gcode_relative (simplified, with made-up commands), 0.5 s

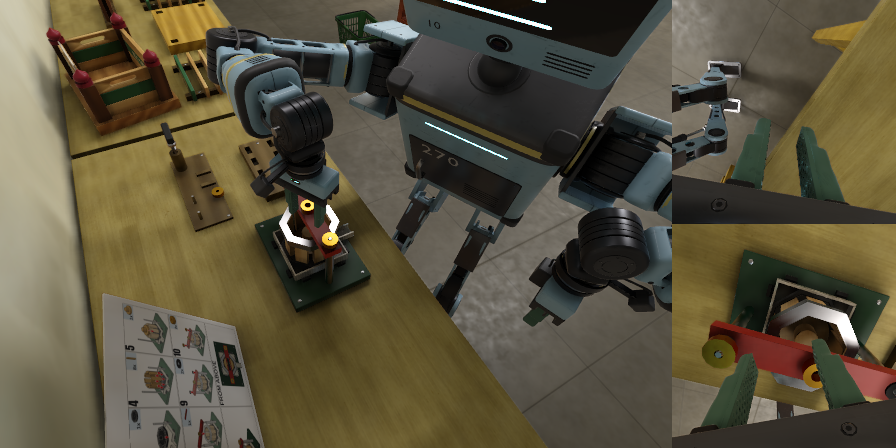R 445 -170 1027, 0 0 -100, 8 -100 0, 48. L 341 257 982, 0 0 -100, 99 -11 0, 24. Base. Camera 774 129 1566, -50 -35 -79, -60 80 3

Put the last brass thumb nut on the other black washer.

T1 G91 G1 X-7.8 Y-102.3 Z-20.8 A0.4 B-0.2 C-20.3 S48.3
T2 G91 G1 X0.2 Y0.2 Z0.6
